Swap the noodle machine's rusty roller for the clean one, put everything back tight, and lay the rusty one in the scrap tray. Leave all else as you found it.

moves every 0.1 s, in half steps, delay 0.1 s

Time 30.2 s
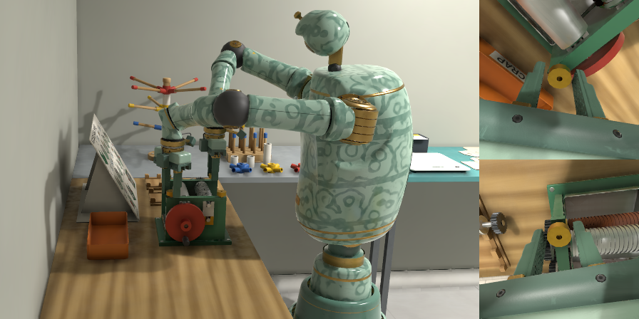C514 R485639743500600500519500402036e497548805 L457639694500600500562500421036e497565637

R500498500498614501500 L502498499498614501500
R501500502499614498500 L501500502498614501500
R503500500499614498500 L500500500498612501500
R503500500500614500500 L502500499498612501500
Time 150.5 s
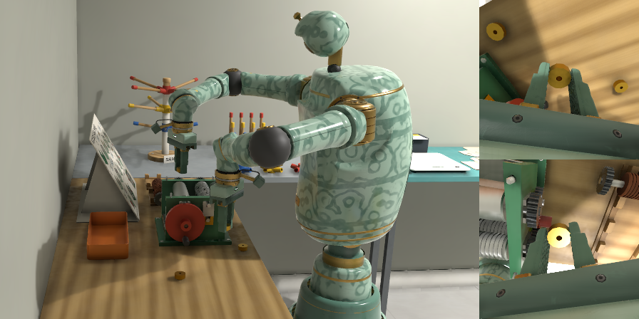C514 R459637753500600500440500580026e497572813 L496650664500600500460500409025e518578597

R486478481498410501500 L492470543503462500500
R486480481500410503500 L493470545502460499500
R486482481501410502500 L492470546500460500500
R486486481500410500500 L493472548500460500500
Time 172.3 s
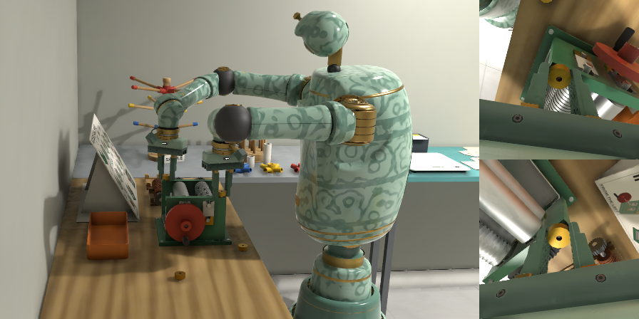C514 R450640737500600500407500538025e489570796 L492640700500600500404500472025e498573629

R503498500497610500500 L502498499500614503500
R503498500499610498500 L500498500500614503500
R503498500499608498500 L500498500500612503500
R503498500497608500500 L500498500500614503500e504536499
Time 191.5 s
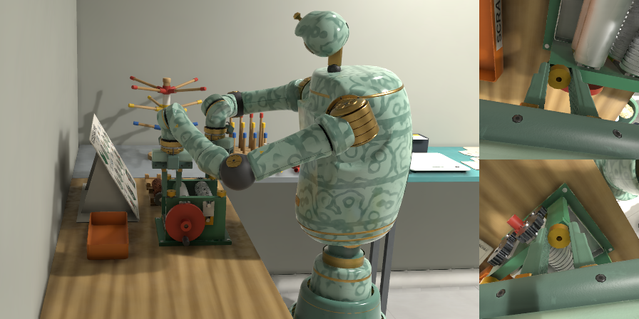C514 R485639743500600500596500471025e500591813 L457639695500600500599500515025e502605642

hold
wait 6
R502498499500498500511 L502500499500498500511
R502500499500486500500 L502502499500486500500
R501502502500468500500 L502500499500468500500
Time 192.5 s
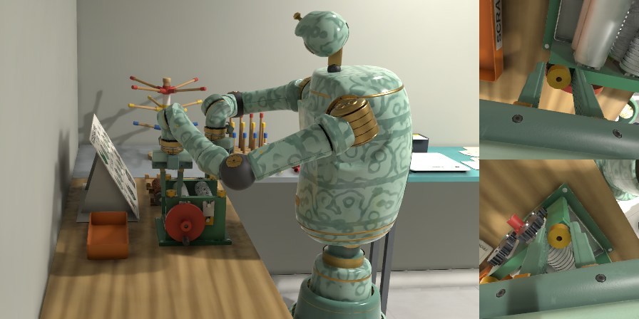C514 R485639743500600500596500473036e500591813 L457639694500600500599500517036e502605642

R501502502500436500500 L501498502500434500500
R502500499500406500500 L501498502500404500500
R502500499500390500500 L502498499500390500500
R500500500500386500500 L502498499501388502500e495480486
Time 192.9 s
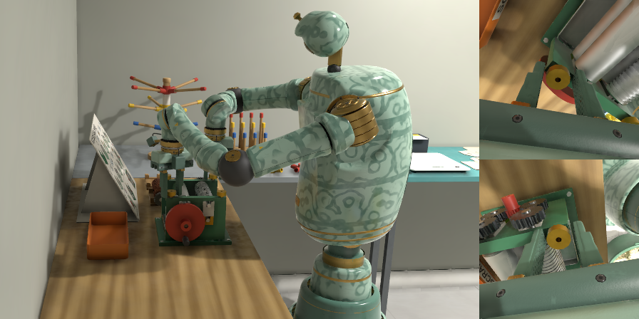C514 R485639743500600500597500525036e499588814 L457639695500600500576500565036e501602640

R500498500500386500500 L500498500501386502500
R500498500500388500500 L500498500500386500500
R502498499500386500500 L500500500502386499500
R503498500500386500500 L500498500500388500500
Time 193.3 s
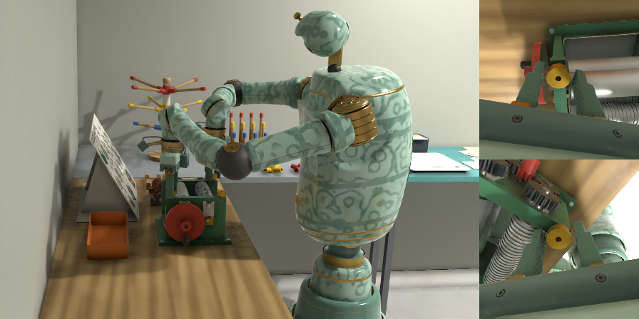C514 R485640743500600500546500589036e498581814 L457639695500600500503500600036e500597638

R503498500500388500500 L502498499500388500500
R500498500498388501500 L502498499500386500500e495482494
R500498500498386501500 L503498500502386499500
R500500500500386500500 L501500502502388499500
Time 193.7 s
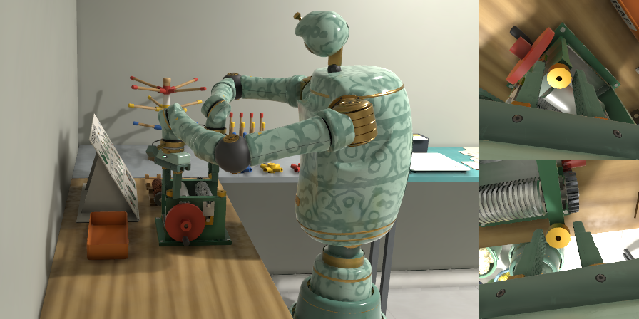C514 R485639743500600500465500594036e498576814 L457639694500600500428500569036e499592636

R502498499501386502500 L500498500500386500500
R502498499501388502500 L502498499500386500500
R501498502500388500500 L502498499500388500500
R501500502500388500500 L500500500500388500500
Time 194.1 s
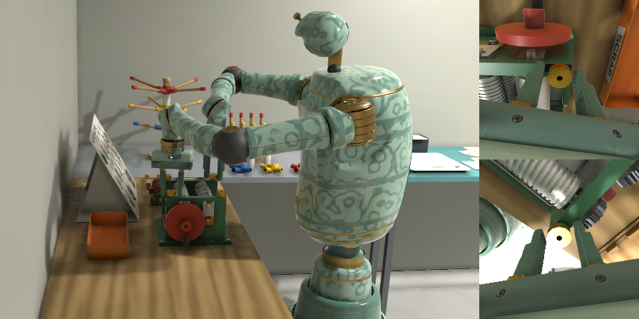C514 R485639743500600500407500537036e497570813 L457639694500600500400500493036e498587635

R500500500500386500500 L500498500500386500500
R502498499500386500500 L503498500503386500500
R500498500501386502500 L502498499503388500500
R502498499501388502500 L502498499502388499500
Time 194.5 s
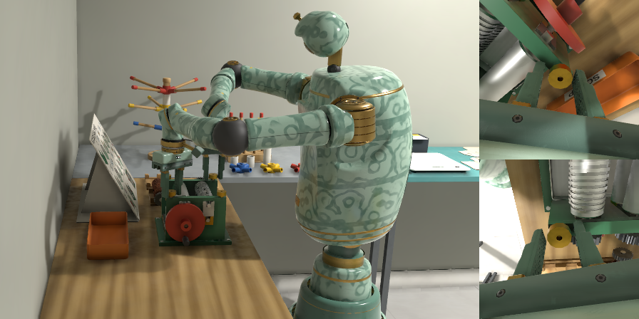C514 R485639744500600500410500456036e497565812 L457639694499600500438500421036e497581634

R500498500500388500500 L501498502500386500500
R500500500500396500478 L501500502500396500478
R501500502500446500500 L500498500500448500500
R503498500500506500500 L501500502502506499500
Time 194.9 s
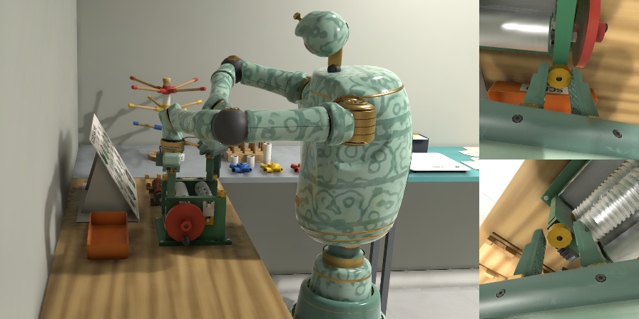C514 R485640743500600499465499406026e497561811 L457639694500600500509500400026e496575634

R503498500500562500500 L501500502500562500500
R503498500500598500500e500512503 L501500502500596500500
R503498500499612498500 L501500502500612500500
R503498500499614498500 L501500502500616500500
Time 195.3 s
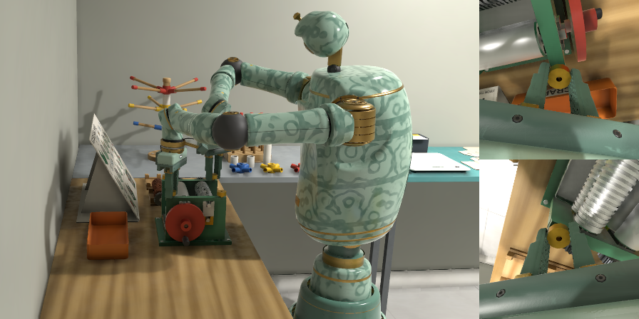C514 R485640743499600500425500434025e497562811 L457639694500600500462500407025e497577634

R503498500499614498500 L501500502500616500500
R503498500499614498500 L501500502500616500500e504534505
R503498500499614498500 L501500502498616501500
R503498500499614498500 L501500502498616501500
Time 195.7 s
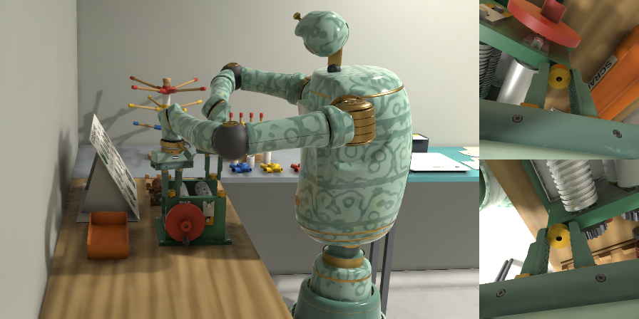C514 R485640743500600501402499522025e497568813 L457639694500600500403500476025e498585634

R501498502497614500500 L501500502498616501500
R501498502497614500500 L501500502498616501500
R501498502497614500500 L501500502498616501500
R501498502497614500500 L501500502498616501500
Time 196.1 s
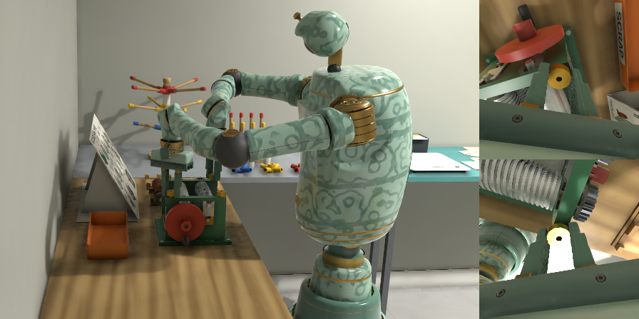C514 R485640743500600501442499581025e497572813 L457639694500600500412500547025e498589635

R501498502497614500500 L501500502498616501500e506532508
R501498502497612500500 L501500502498614501500
R501498502497612500500 L501500502498612501500
R501498502497614500500 L501500502498614501500
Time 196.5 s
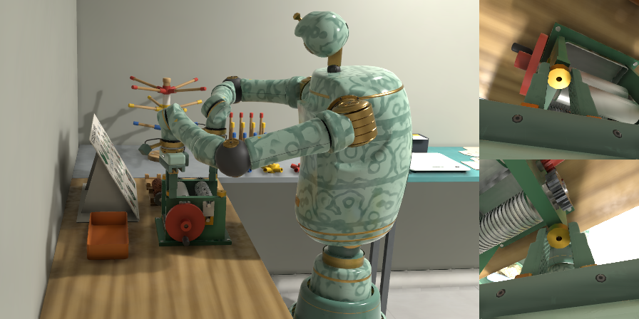C514 R485640743500600500521500598025e498579814 L457639694500600500476500597025e499595637

R501498502500614500500 L501500502498614501500
R501498502500614500500 L501500502500614503500
R501498502500614500500 L501500502500612503500e509530513
R501498502500614500500 L501500502500614500500
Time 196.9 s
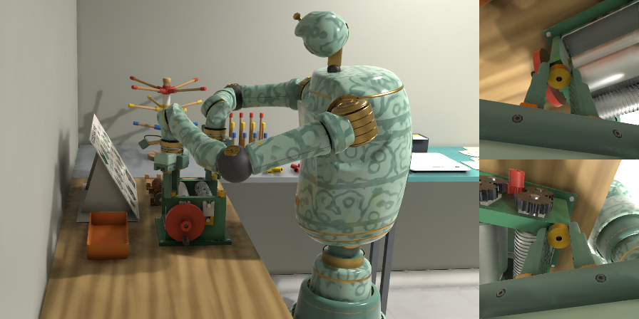C514 R485640743500600500587500550025e499585814 L457639694500600500556500583025e500599639

R502498503498614501500 L501500502500614500500
R502498503498604501500 L501500502500606500500
R502498503500566500500 L501500502500566500500
R502498503500526500500 L501500502500524500500
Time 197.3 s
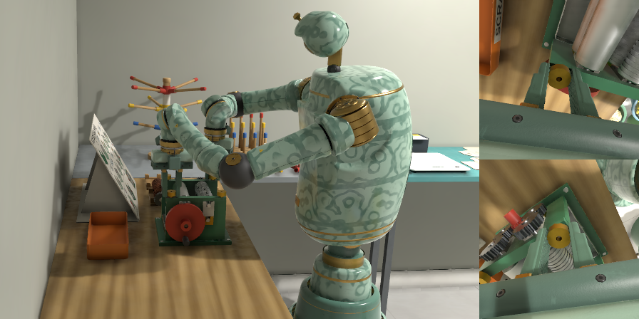C514 R485640743500600500597500475025e500591814 L457639694500600500598500520025e502604642

hold
hold
R501500502500500500500
hold
hold
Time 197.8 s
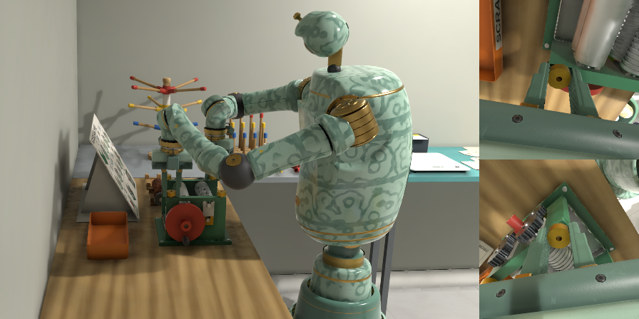C514 R485640743499600500595501470025e500592813 L457639694500600500599500515025e502604642

hold
R501500502500500500500
hold
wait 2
R501500502500496500511 L501500502501498502511
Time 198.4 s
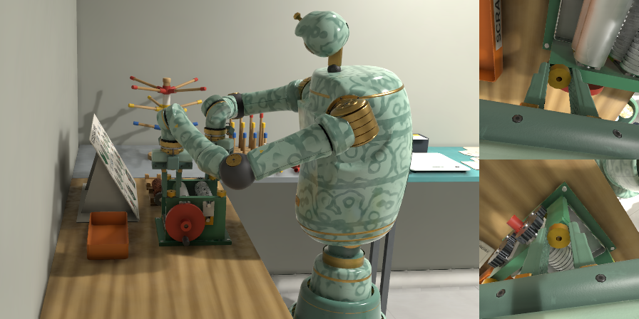C514 R485640743499600500595501469025e500592813 L457639694500600500599500515025e502604642

R501498502500482500500 L501500502501486502500
R501498502500464500500 L501500502500468500500
R503498500500432500500 L500498500500434500500
R503498500500402500500 L500498497500404500500
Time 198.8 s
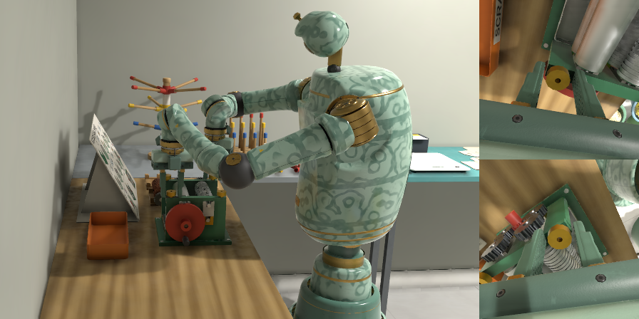C514 R485640744500600500599500487036e500591814 L457640695500600500595500532036e502604642

R502498499500388500500 L502498499500390500500
R500498500500388500500 L500498500500388500500
R500498500500388500500 L500498500500386500500e496482491
R500500500501388502500 L502498499500386500500
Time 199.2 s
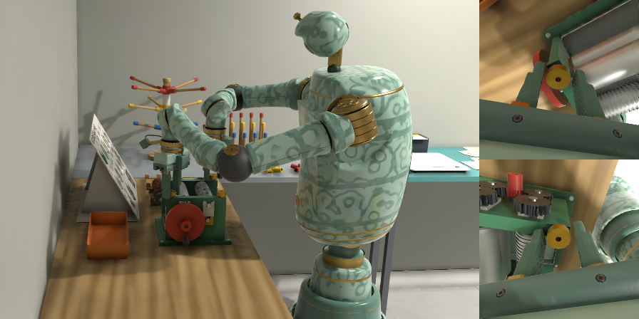C514 R485639744500600500578500563036e499585814 L457640694500600500543500590036e500599639

R502500499501386502500 L503498500501388502500
R503498500500386500500 L500498500501388502500
R503498500500386500500 L500498500500386500500
R500500500500386500500 L500500500502386499500
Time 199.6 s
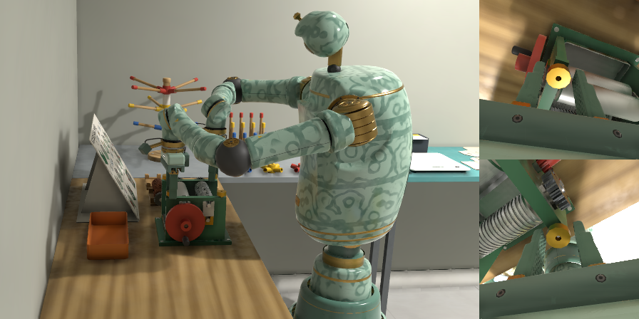C514 R485640743500600500506500600036e498579814 L457639694499600500462500593036e499594636

R500500500500388500500 L503500500502388499500
R500498500500388500500 L502498499502388499500
R502498499500388500500 L502498499500386500500
R502498499500386500500 L500498500500386500500
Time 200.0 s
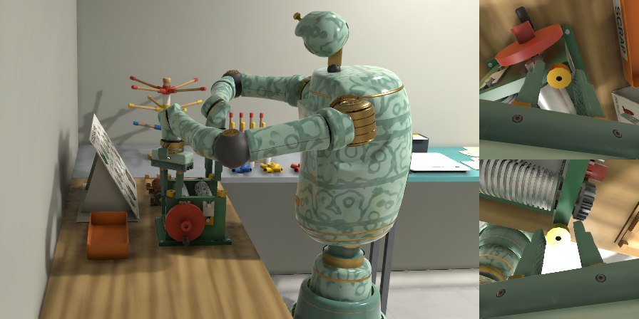C514 R485640744500600500430500572036e498574814 L457640694500600500406500534036e498589635

R501498502500386500500 L501498502500386500500
R501498502501388502500 L502498499502388499500
R500498500500386503500 L502498499502388499500e498482497
R502500499500386500500 L502498499500388500500
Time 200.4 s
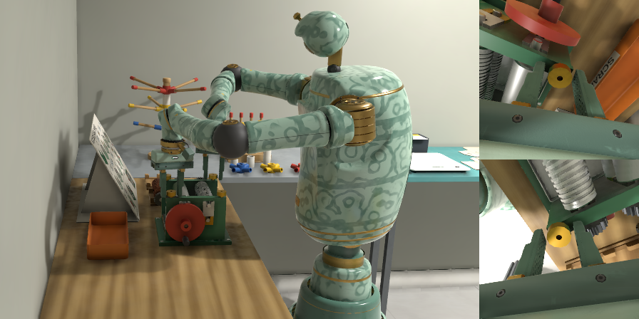C514 R485640744500600500400500497036e497568813 L457639694500600500411500454036e497583634

R502500499500386500500 L501500502500386500500
R500498500500388500500 L501498502500386500500
R500498500500386500500 L502498499502386499500
R502500499500398500478 L502498499503398500478
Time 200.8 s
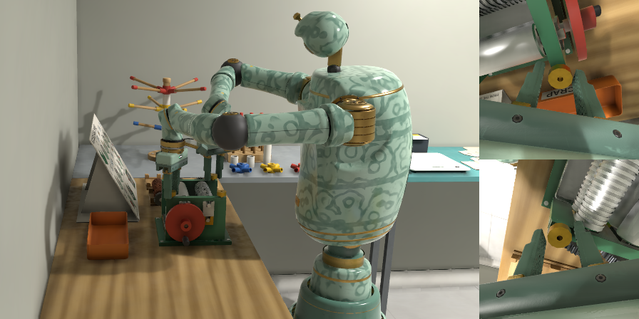C514 R485640743500600500436500423036e497563812 L457640695500600500475500403036e497578635

R502500499501448502500 L500498500501448502500
R503498500502506499500 L501500502500506500500
R501498502500562500500 L501500502500560500500
R501498502500596500500 L501500502500596500500
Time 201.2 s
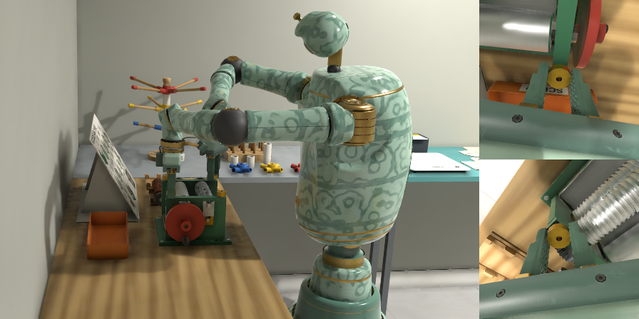C514 R485640743500600500456500410026e497561811 L457639694500600500499500400026e496575634

R501498502500612500500e501516504 L501500502498614501500
R503498500499614498500 L501498502498616501500
R503498500499614498500 L501498502498614501500
R503498500500614500500 L501498502498616501500
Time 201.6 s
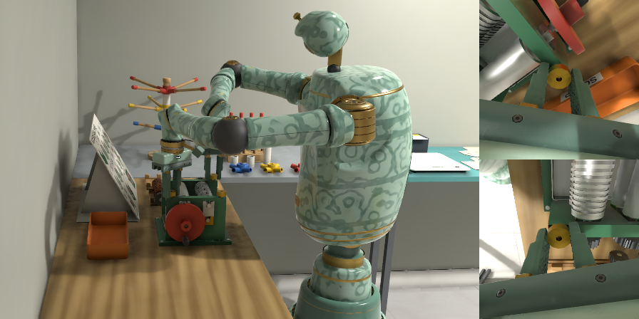C514 R485640743500600500404500470026e497565812 L457640694500600500427500431026e497580634

R503498500500612500500 L501498502498616501500
R502498499498612501500 L501498502498614501500
R502498499498614501500 L501498502500614500500
R500498500498614501500 L501498502500616500500
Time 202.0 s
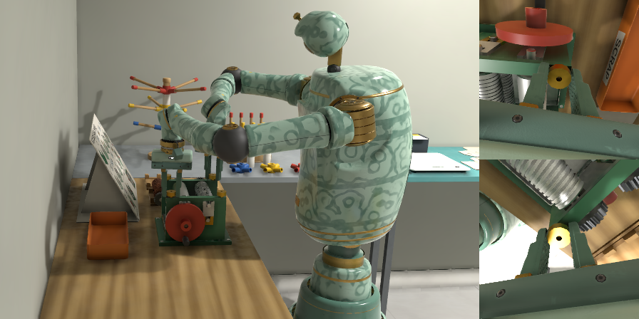C514 R485640743500600500414500550025e497570813 L457640694500600500400500507026e497585635

R500498500500614500500 L501498502500616500500
R500498500500614500500 L501498502500616500500e506532508
R500498500498614501500 L501498502500614500500
R500498500498614501500 L501498502500614500500
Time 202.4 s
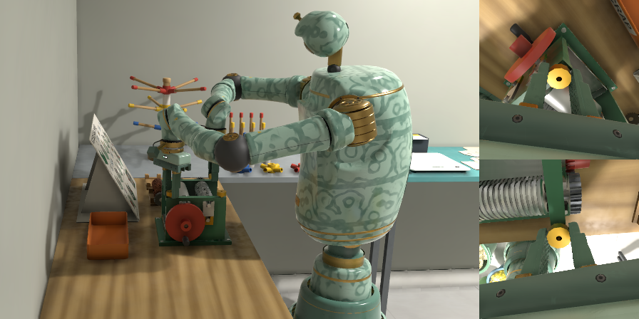C514 R485640743500600500480500598025e498576814 L457640694500600500439500580026e498591636

R500498500498612501500 L501498502500612500500
R500498500498614501500 L501498502500614500500
R500498500498614501500 L501498502500614500500
R500498500498612501500 L501498502500612500500
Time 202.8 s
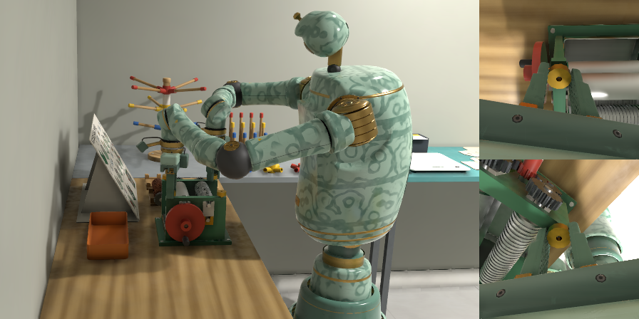C514 R485640743500600500559500581025e498582814 L457640694500600500518500598026e500596637

R500498500498612501500 L501498502500612500500e508528514
R500498500498614501500 L501498502500614500500
R500498500498614501500 L501498502501614502500
R500498500498606501500e506522498 L501498502501606502500
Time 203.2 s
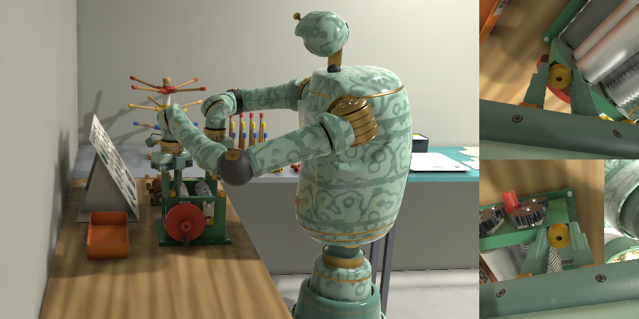C514 R485640743500600500599500511025e499589814 L457640694500600500585500553026e501601640

R500498500498566501500 L501498502500568500500
R500498500498524501500 L501498502500526500500
hold
hold
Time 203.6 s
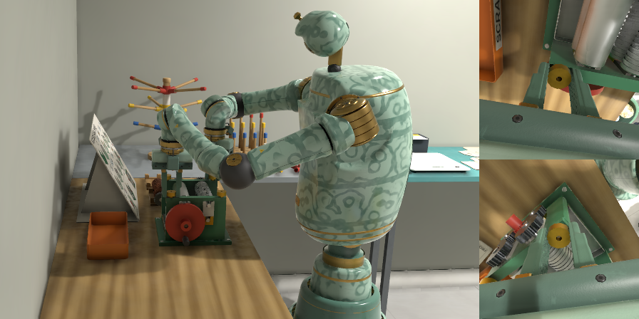C514 R485640743500600500596500471025e500592813 L457639694500600500599500515026e502604642

R501498502500486500511 L501498502500486500510
R501498502500466500500 L501498502500466500500
R501498502500434500500 L502500499500432500500
R502500499500404500500 L500500497500404500500
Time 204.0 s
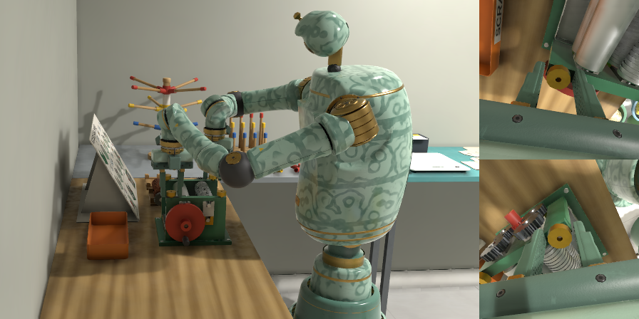C514 R485640743500600500599500487036e500591813 L457639695500600500595500532036e502603641

R502500499500390500500 L502498499501390502500e493482488
R502498499500388500500 L500498500501388502500
R503498500500386500500 L500500500500386500500
R503498500498386501500 L502498499500386500500
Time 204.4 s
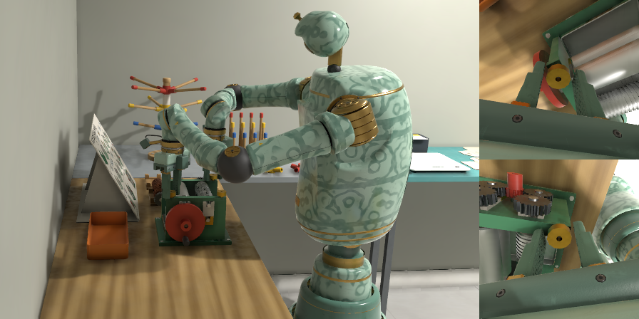C514 R485640743500600500578500563036e499585814 L457640694499600500543500590036e500599639

R500498500498388501500 L503498500502388499500
R500498500501386502500 L503498500502386499500
R500500500501386502500 L500498500500386500500e495482494
R503500500500388500500 L500498500500388500500
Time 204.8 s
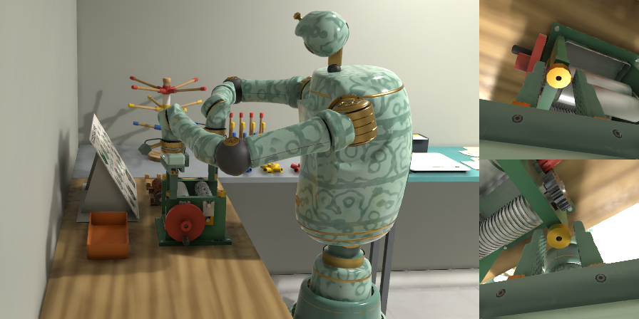C514 R485640743500600500506500600036e498579814 L457640694500600500462500592036e499594636

R503498500500388500500 L501500502500388500500
R500498500500386500500 L500498500500386500500
R500498500500386500500 L502498499500386500500
R500498500501388502500 L502498499503386500500
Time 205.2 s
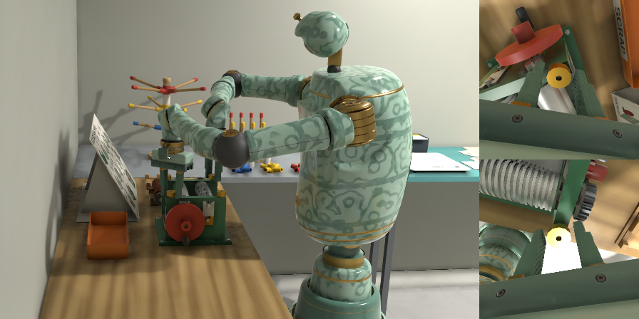C514 R485640743500600500430500571036e497574814 L457640694500600500406500534036e498589635

R503500500501388502500 L503498500503388500500
R503500500500388500500 L502498499500388500500
R501498502500386500500 L500498500500386500500
R500498500500386500500 L501498502502386499500
